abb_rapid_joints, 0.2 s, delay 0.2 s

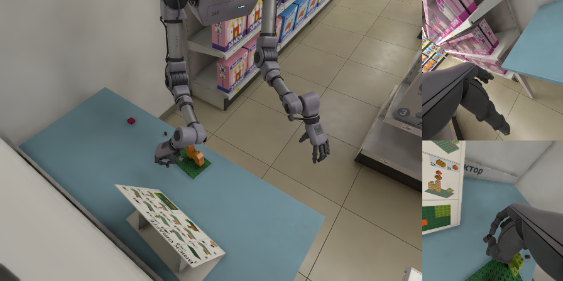R joints 11 10 72 -23 -100 115, 398 -456 117, -1 1 -100, -50 -87 0, 0, tips 15 35 109, 21 53 110, 5 45 63, -12 42 56, -28 39 52. L joints 24 -15 65 -19 -54 8, 621 140 163, 0 0 -100, -100 0 0, 96, tips 15 12 123, 26 -105 124, 5 -106 125, -16 -106 122, -40 -102 103. Torso joints 609. Base. Camera 1096 -488 1121, -58 21 -79, 39 92 -4
T_ROB_R: MoveAbsJ [11.1,10.4,72.0,-22.5,-100.5,115.4], vmax, fine, tool0;
T_ROB_R: g_MoveTo 0.0;
T_ROB_R: Set_thumb [15.1,34.8,109.0];
T_ROB_R: Set_index [21.4,52.8,110.0];
T_ROB_R: Set_middle [5.0,44.7,63.1];
T_ROB_R: Set_ring [-11.7,42.1,56.3];
T_ROB_R: Set_little [-27.6,39.4,51.6];
T_ROB_L: MoveAbsJ [24.2,-15.1,65.3,-18.5,-53.6,7.8], vmax, fine, tool0;
T_ROB_L: g_MoveTo 96.0;
T_ROB_L: Set_thumb [15.0,12.0,123.1];
T_ROB_L: Set_index [25.9,-105.4,124.4];
T_ROB_L: Set_middle [5.0,-106.2,125.3];
T_ROB_L: Set_ring [-16.1,-106.3,121.7];
T_ROB_L: Set_little [-39.7,-102.0,103.2];
Set_torso [608.5];
Set_base [0.0,0.0,0.0];

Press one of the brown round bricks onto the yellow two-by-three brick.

T_ROB_R: MoveAbsJ [11.4,10.7,71.8,-22.5,-100.3,115.4], vmax, fine, tool0;
T_ROB_R: Set_thumb [16.6,42.0,105.6];
T_ROB_R: Set_index [20.9,46.3,106.2];
T_ROB_R: Set_middle [5.0,44.7,63.0];
T_ROB_R: Set_ring [-11.6,42.1,56.2];
T_ROB_R: Set_little [-27.3,39.1,51.7];
T_ROB_L: MoveAbsJ [24.5,-15.3,64.9,-18.6,-53.3,8.0], vmax, fine, tool0;
Set_base [-32.3,56.9,0.0];
